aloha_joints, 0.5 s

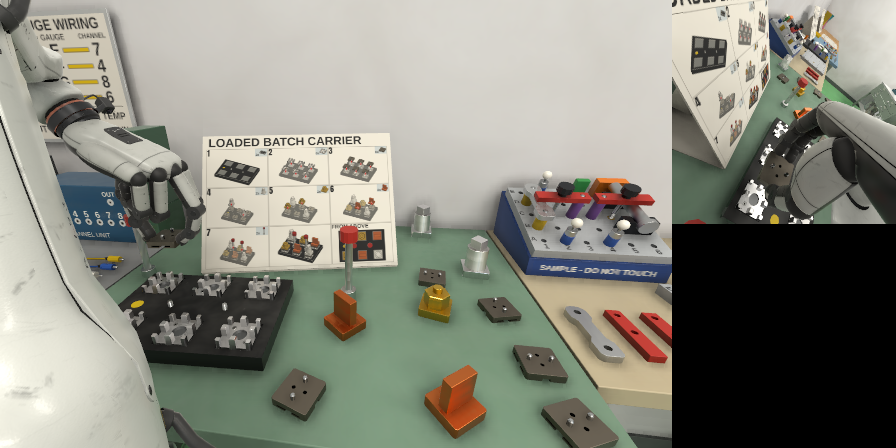R joints -45 15 90 -72 125 89, 470 248 956, 2 -2 -100, 6 -100 2, 45, tips 21 31 177, 34 98 178, 9 98 178, -14 60 80, -31 59 72. Torso joints 361. Base. Camera 18 -115 1180, 91 13 -40, 14 -99 -1
[-0.793, 0.264, 1.568, -1.262, 2.190, 1.560, 0.33, 0.021, 0.031, 0.177, 0.034, 0.098, 0.178, 0.009, 0.098, 0.178, -0.014, 0.060, 0.080, -0.031, 0.059, 0.072, 0.361, 0.000, 0.000, 0.000]

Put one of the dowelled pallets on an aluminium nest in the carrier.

[-0.832, 0.338, 1.622, -1.126, 2.040, 1.742, 0.22, 0.023, 0.052, 0.173, 0.033, 0.087, 0.176, 0.008, 0.090, 0.175, -0.014, 0.061, 0.079, -0.031, 0.059, 0.072, 0.362, 0.000, 0.000, 0.000]
